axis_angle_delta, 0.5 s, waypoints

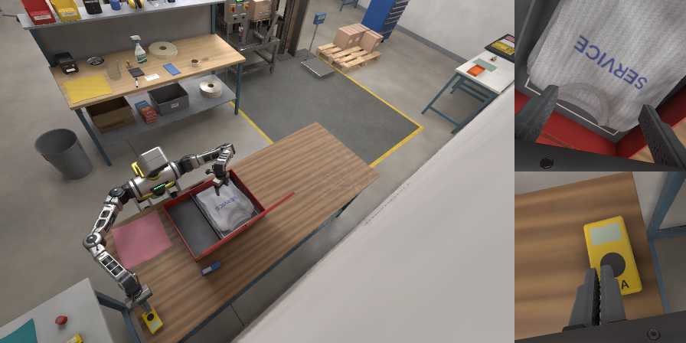R 685 -348 80, 62 3 -78, 5 -100 0, 4. L 364 303 212, 17 0 -99, -35 93 -6, 85. Base. Camera 1020 -156 1512, -40 45 -80, 62 78 13

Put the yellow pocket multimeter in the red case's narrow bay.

right position: 0.7 -0.9 -0.5; rotation: 0.40 0.78 0.47 0.9; gripper: 9.5
